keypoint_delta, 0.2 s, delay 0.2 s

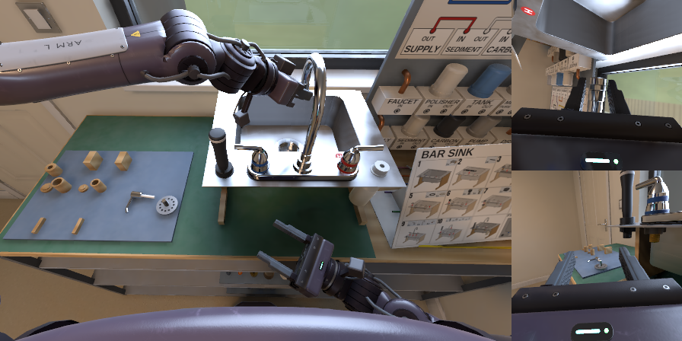R 33 462 161, -86 -19 46, 47 0 88, 66. L 105 296 451, 70 53 48, -56 0 83, 31. Base. Head 0 53. Camera 646, 0 80 60, 100 0 0

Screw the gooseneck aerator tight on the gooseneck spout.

R500500500500500501500500501 L488501523532500465512500454 B500500500
